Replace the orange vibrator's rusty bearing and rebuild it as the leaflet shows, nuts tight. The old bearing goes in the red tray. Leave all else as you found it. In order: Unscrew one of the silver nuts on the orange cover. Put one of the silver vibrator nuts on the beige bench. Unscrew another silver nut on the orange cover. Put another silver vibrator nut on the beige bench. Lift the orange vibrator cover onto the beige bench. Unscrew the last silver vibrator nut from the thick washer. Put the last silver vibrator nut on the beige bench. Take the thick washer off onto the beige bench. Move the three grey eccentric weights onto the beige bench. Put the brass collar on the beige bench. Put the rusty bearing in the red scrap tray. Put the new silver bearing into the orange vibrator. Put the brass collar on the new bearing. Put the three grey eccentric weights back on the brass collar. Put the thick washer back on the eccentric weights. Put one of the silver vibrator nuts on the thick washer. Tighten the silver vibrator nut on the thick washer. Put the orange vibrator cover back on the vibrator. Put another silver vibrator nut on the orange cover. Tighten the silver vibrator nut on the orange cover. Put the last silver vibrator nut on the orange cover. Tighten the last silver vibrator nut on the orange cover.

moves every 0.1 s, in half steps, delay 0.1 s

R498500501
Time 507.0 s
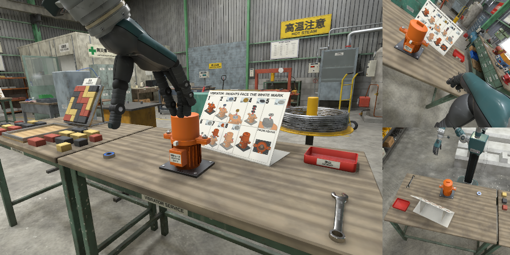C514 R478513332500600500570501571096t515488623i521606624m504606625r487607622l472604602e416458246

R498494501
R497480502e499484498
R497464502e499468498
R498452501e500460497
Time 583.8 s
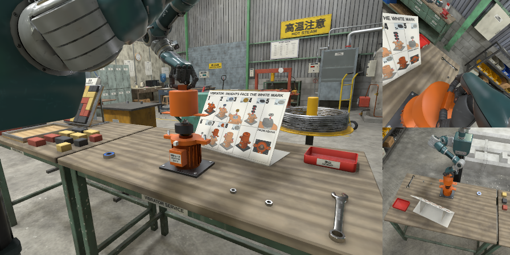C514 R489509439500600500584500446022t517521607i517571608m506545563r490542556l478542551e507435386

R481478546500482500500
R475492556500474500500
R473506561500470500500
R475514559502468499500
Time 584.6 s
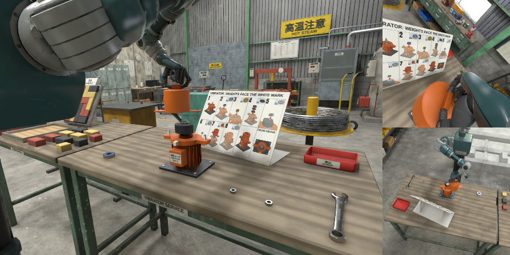C514 R482510461499600499598501482022t517521607i517571608m506545563r490542556l478542551e497439396

R479520543502466499500e482512519
R482518543503468500500
R482518540503468500500
R483518539502468499500
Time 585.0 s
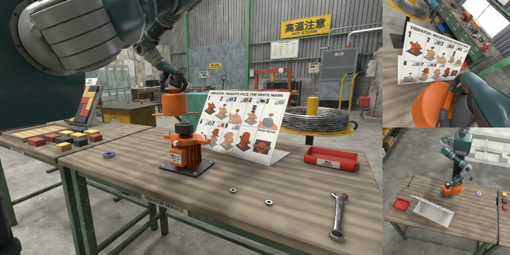C514 R478515471499600500600501507022t517521607i517571608m506545563r490542556l478542551e494442400

R483518539502466499500
R483518539500466500500
R485518537500468500500e503530513
R485516537503468500500e509540513
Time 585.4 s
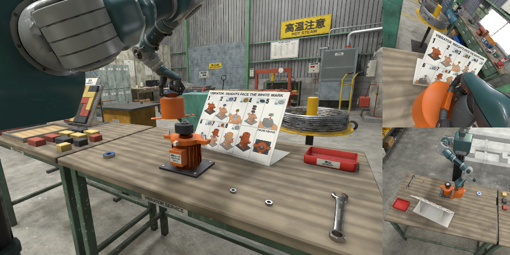C514 R475520479500600499595500531022t517521607i517571608m506545563r490542556l478542551e493445403

R483518539503468500500e506540513
R483518539501468502500e503540513
R483518539500468500500e505542512
R485520537502468499500e502540511
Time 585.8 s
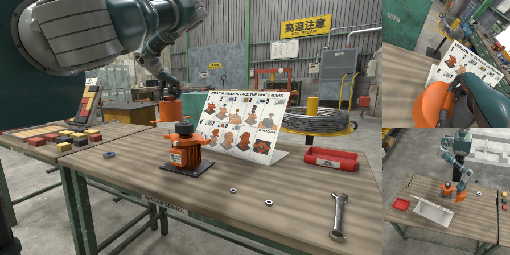C514 R472524488499600499585501552022t517521607i517571608m506545563r490542556l478542551e494453405

R483524539503466500500e502542511
R483526539501466502500e502550511
R485528537500468500500e499560514
R483530539502468499500e496560511
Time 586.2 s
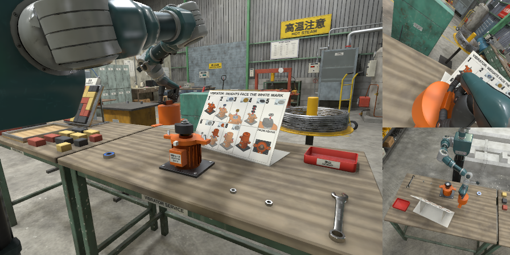C514 R469530497500600499570501572022t517521607i517571608m506545563r490542556l478542551e494462408

R483534539503468500500e497564508
R483538539501468502500e492572509
R483546536501468502500t500518493r500501500e485578510
R485554534502468499500e478576508
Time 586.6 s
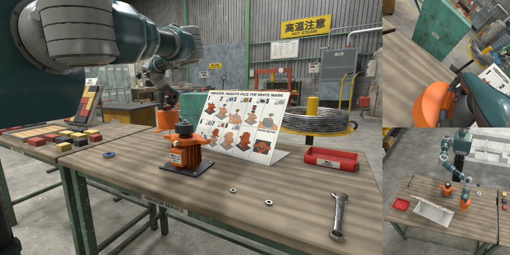C514 R466538506500600499551501586022t517521607i517571608m506545563r490542556l478542551e493476410

R487564527502470499500e475568508
R490564522501474502500
R491562514501484502500
R494552505
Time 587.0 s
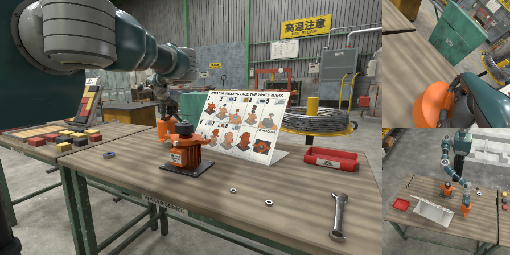C514 R464552512500600499532501595022t516521607i517571608m506545563r490543556l478542551e489489411

R497536500
R497522497
R497508497
hold
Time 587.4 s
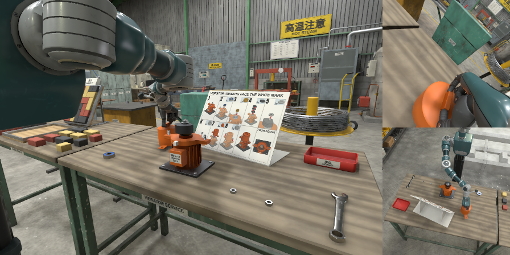C514 R464559512500600499531501595022t516521607i517571608m506545563r490543556l478542551e486494412

hold
hold
hold
R500494497
R502494496
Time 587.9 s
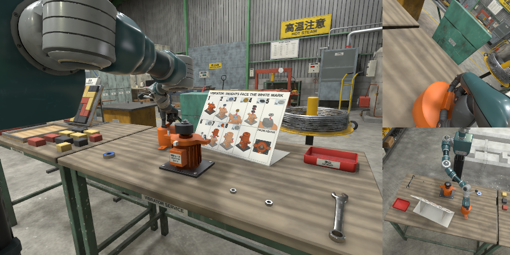C514 R464560512500600499532501595022t516521607i517571608m506545563r490543556l478542551e486495412

hold
hold
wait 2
R499498498
R499502498
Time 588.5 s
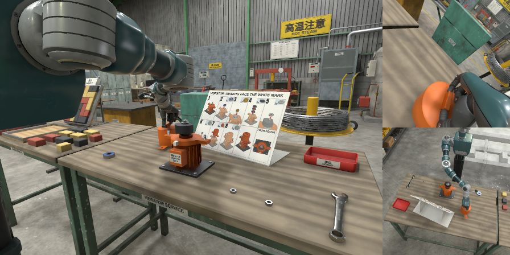C514 R464559512500600499532501595022t516521607i517571608m506545563r490543556l478542551e486494412

R497504497
R497502497
R500502497
R500502497e494514500
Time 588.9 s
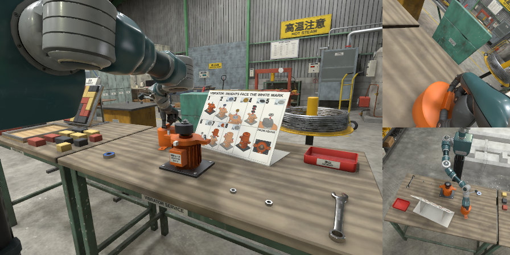C514 R464560512500600499532501595022t516521607i517571608m506545563r490543556l478542551e486495412

R500502497e495520497
R499504496
R499506496
R499496498
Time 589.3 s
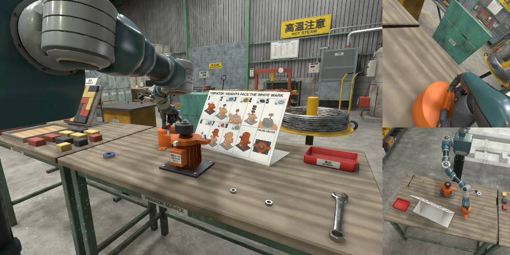C514 R464561512500600500531500595022t516521607i517571608m506545563r490543556l478542551e486498411

hold
hold
hold
hold
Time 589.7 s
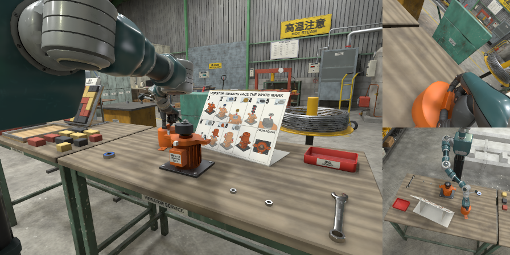C514 R464561512500600500532500595022t516521607i517571608m506545563r490543556l478542551e486497411

hold
R499498496t501511497i502489496
Rt500502500i500498500
Rt500499500i500501500
Rt500498500i500502500
Rt500498500i500502500
Rt498497500i499502500
Rt499496500i499505499m500499503r500499502l500499502
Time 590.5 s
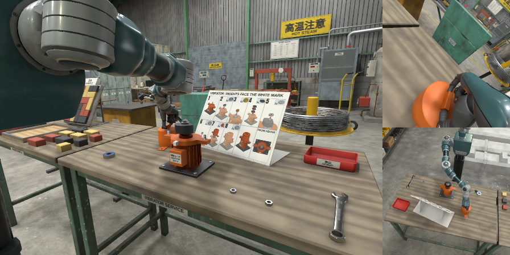C514 R464561512500600500532500595025t516519607i517573608m506545563r490543556l478542551e486497411

Rt500498499i499504499m500499506r500497504
Rm500500506r500498507l501498505
Rt501500500m500500506l501499503
R497496497m500500505r500500504l501498504
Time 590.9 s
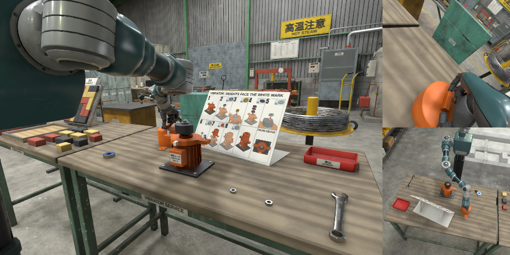C514 R464561512500600500532501595030t515516607i516578608m506544568r490540560l478541554e486497411

R497484497m500499504l501498503
R500470494i500499500r500500502
R502454487m500500501r500500502l500500502
R508446472501502502500
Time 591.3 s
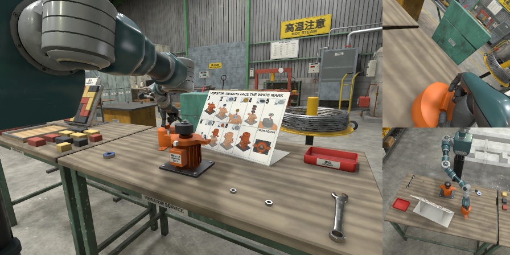C514 R464558512500600500532500595029t516516607i516578608m506543573r490540565l479538558e487496411

R521444445503504503500
R531450420501506504500t501503499i501496500
R535456406501508507500t501509499i500495500
R536462402502510509500t501506499i501495500
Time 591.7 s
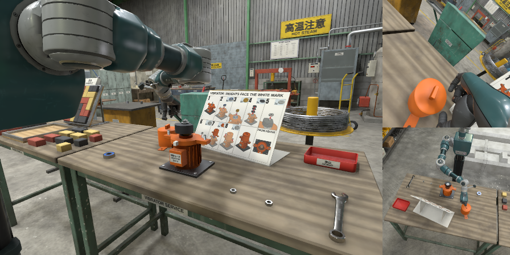C514 R468547502498600501534499594028t516517607i516576608m506543574r490540566l479539559e502490404

R536466399502512509500i500495500
R536466399502512509500i501496500
R535468400502510509500
R535470400502510509500t500502500
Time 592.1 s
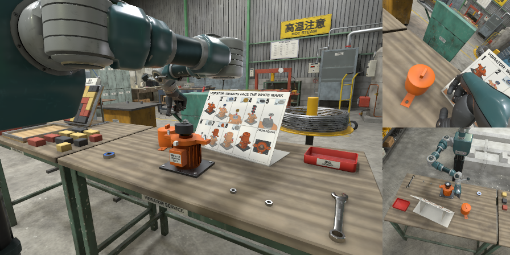C514 R476539481492600505542499591019t517523606i517569608m506543574r490540566l479539559e520487388

R535470397502512509500t500501500i500497499
R535470397502512509500i500499500
R535474397502510509500t500501500i500498500
R533482402501508507500t500502500i500501500
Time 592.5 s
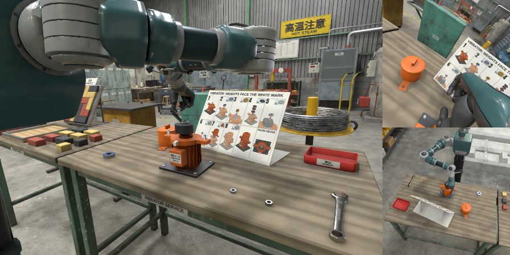C514 R483533459487599509549499587016t517524606i517567607m506543574r490540566l479539559e532485369

R530490410501506504500
R525500428500504503500
R516512454500502503500
R504514478
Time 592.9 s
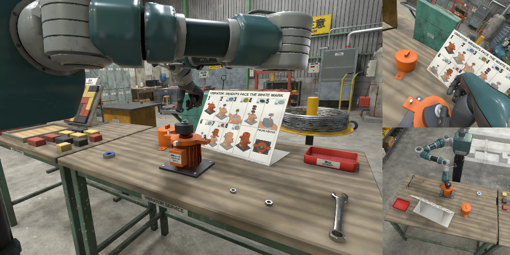C514 R490530441483598512554499584015t517526606i517568607m506543574r490540566l479539559e538485350

R499510493
hold
hold
hold
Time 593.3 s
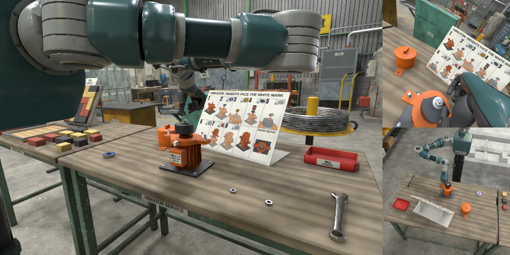C514 R491532438482598512554500584015t517526606i517568607m506543574r490540566l479539559e538486346

hold
hold
R496500501
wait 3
R496504501500508500500
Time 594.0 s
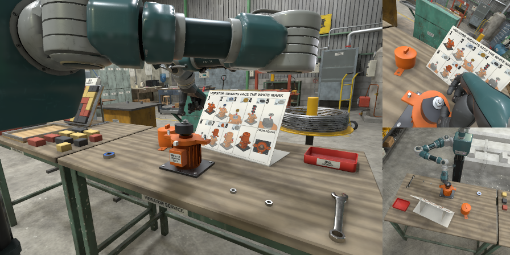C514 R491532438482598511554500584015t517526606i517568607m506543574r490540566l479539559e538486346

R494508502500516500500
R491514502500526500500
R489520502500532500500
R490524504499536498500
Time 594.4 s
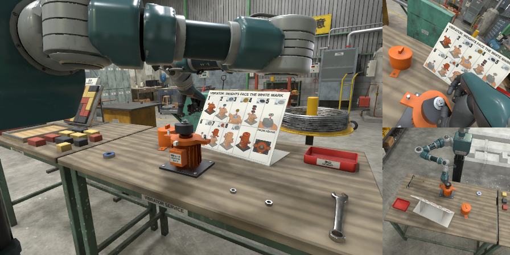C514 R490534439483598513563500578015t517526606i517568607m506543574r490540566l479539559e538487350

R490522504499536498500
R491516502500530500500
R493512501500520500500
R496506498499510498500
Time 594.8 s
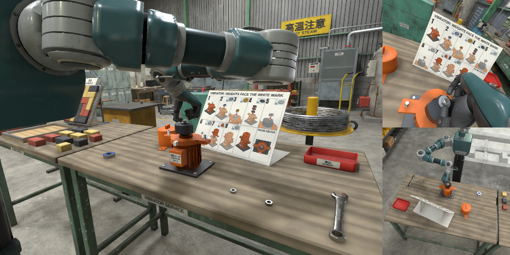C514 R489539440487598517580500560015t517526606i517568607m506543574r490540566l479539559e535491358

R497502500
hold
Rt501502500i500498500
Rt500504501i500496501
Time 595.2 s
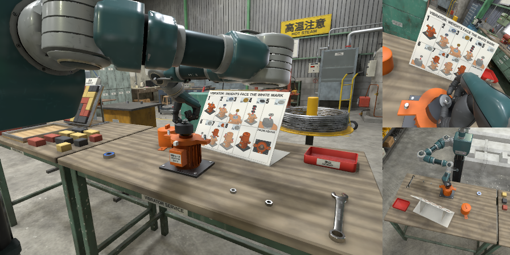C514 R489540440488598517583500556015t517526606i517568607m506543574r490540566l479539559e534492360

Rt500504500
Rt500503500i500495500
Ri501495500
Rt501502500i501495500
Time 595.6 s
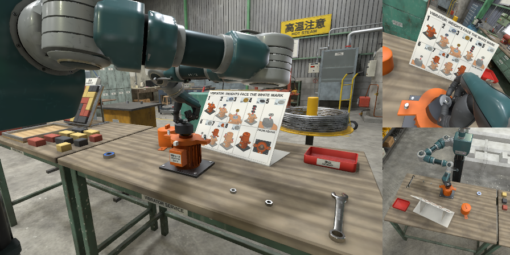C514 R489540440488598517582500557008t517530606i518564608m506543574r490540566l479539559e534492360

Rt500502500i500500499
Rt500503500i500501499
Rt500504498i501493497m500500499r500500499l500501499
Rt501510494i502486493m500500497r500500497l501501498
R497498500500498500500t502515491i504482490l501501497
R496498498500486500500m500500497r500500497
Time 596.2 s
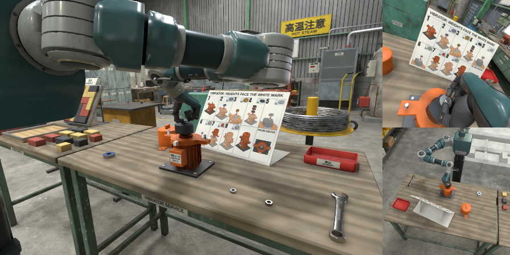C514 R489540440488598517582500557004t518533606i518561608m506543573r490540565l479539558e534492360

R496498498502472499500t502517491i504482490m500500497r500500497l500500498
R497498500502466499500m500500497r500500497l500500498
R497500500500464500500m500500497r500500497l500500498
R496500501500464500500m500500497r500501497l500501498
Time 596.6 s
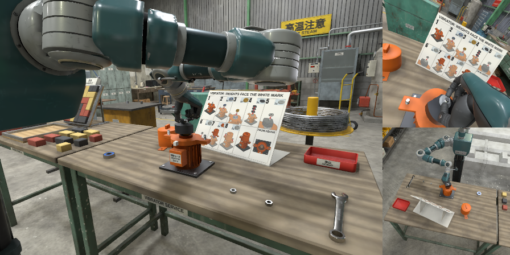C514 R489539440486598515572500569004t519533607i518561608m507544569r490540561l479540555e536491355

R496500501500464500500
R496500501500466500500m500500497r500501497l500501498
R496500501500466500500
R496500498500464500500
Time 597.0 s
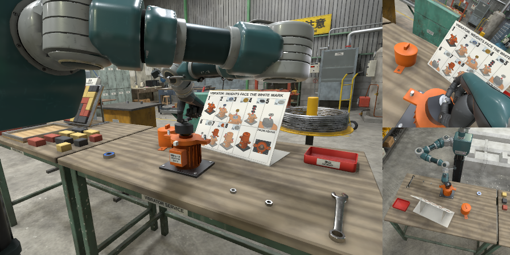C514 R489539440483598511553500585004t518533607i518560608m507544565r490541558l478541553e538489349

R496500498500464500500m500501499r500501499l500501499
R496500498500466500500
R496500498500468500500t501513494i503486493
R496500498500480500500t500504498i501495498l500499500
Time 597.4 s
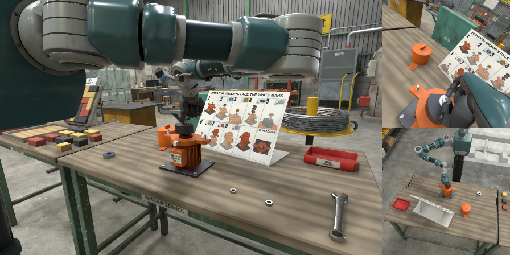C514 R489539440480598506529500596005t518533606i518560608m507544563r490542556l478542551e539487344

R496500498500492500500t500499500i499500500m500499501r500499500l500499501
Rt500498500i498501500
Rt500497500i499502500
Rt501497500i500502499
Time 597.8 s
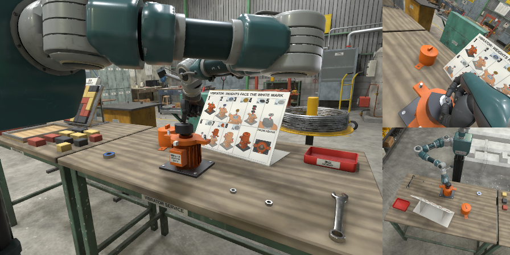C514 R489539440480598504520500598006t517532607i518561609m507544564r490541556l478541552e539487343

Rt500495500i499506499m500500501r500500502l501500501
R497500500i499507499m500500505r500499504l501499504
Ri500504500m500500506
Ri500501500m500500506r500499506l500500503
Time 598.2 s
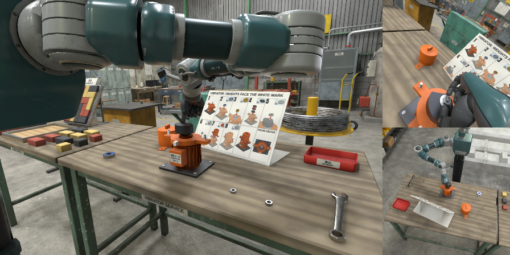C514 R489540439480598504520500598014t517527606i517567608m507543566r490541559l478541553e539487343

Rm500500505l500500503
R496500501500506500500r500500504l500500502
R493500501500514500500m500500502
R489498502500524500500l500500501
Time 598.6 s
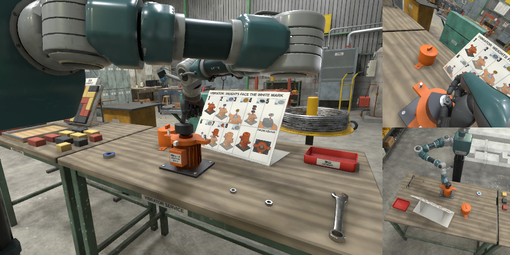C514 R489540440480598504522500598015t517526606i517568608m507543573r490540565l478540558e539487344

R486498505502530499500r500500501
R487498506502532499500
R487498506500532500500l501499501
R490498504500528500500
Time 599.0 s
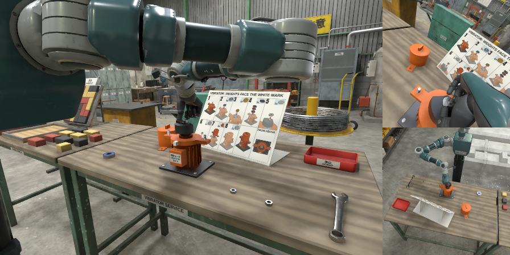C514 R487539441481598509541500591015t517526606i517568608m507543574r490540566l478540558e538489348

R493500504500520500500
R501500513m500500501
R513500518499502498500
R533498501
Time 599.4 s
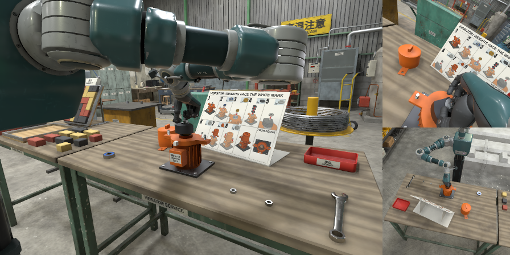C514 R486539443482598511554500584015t517526606i517568608m507543574r490540566l479539559e537490353

R541498474
R523498453
R492502448
R457502479t498501499e498500513
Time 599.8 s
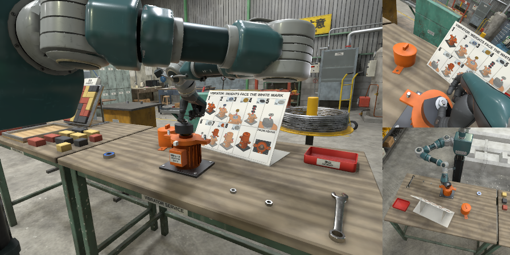C514 R492539439483598511554500584016t519525607i517568608m507543575r490540566l479539559e538489346

R445498519
R467496550
R501500552i501495499
R539498517
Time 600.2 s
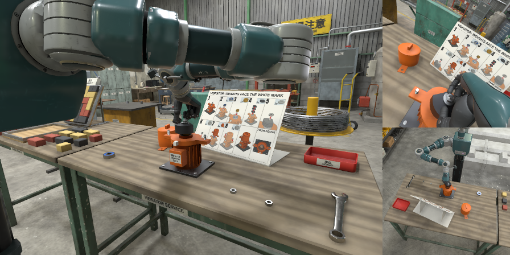C514 R486539440482598511554500584016t517526606i517570608m507543575r490540566l479539559e537490353

R551498476
R523498451
R491500450t495504499
R454500481t499502500
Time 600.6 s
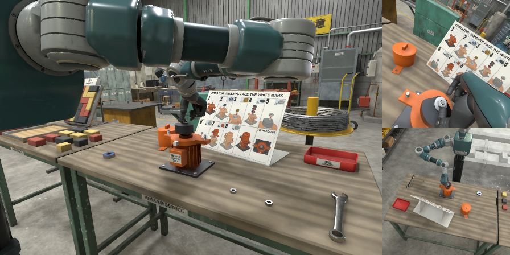C514 R492539439483598511554500584016t518524607i517568608m507543575r490540566l479539559e538489346

R443500520i500501500
R467500547
R504500550i501495499
R541498517
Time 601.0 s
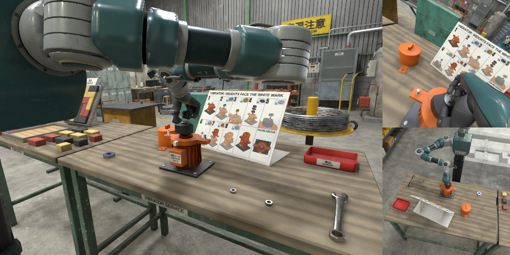C514 R485539441483598511554500584015t517526607i517570608m507543575r490540566l479539559e537490353

R550498478i500499500
R523498451
R492500448e507494462
R454502481e499502511
